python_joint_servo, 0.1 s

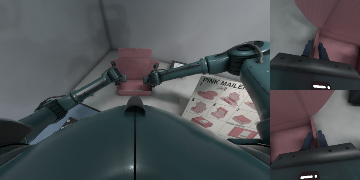R joints 85 25 -121 100 36 -62 101, 521 -110 59, 59 -5 -81, -1 -100 5, 24. L joints 38 25 -58 98 15 -82 58, 528 113 62, 55 5 -83, 4 -100 -4, 24. Torso joints 451. Base. Head 0 56. Camera 100 0 567, 56 0 -83, 0 -100 0
right.servo_j([1.479, 0.440, -2.120, 1.750, 0.630, -1.074, 1.769])
right.gripper.move(0.024)
left.servo_j([0.664, 0.433, -1.016, 1.715, 0.266, -1.431, 1.007])
left.gripper.move(0.024)
torso.move(0.451)
base.move(0.000, 0.000, 0.000)
head.move(0.000, 0.977)

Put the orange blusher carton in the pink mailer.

right.servo_j([1.565, 0.514, -2.093, 1.891, 0.792, -1.092, 1.662])
right.gripper.move(0.064)
left.servo_j([0.692, 0.464, -0.976, 1.840, 0.422, -1.576, 0.926])
left.gripper.move(0.052)
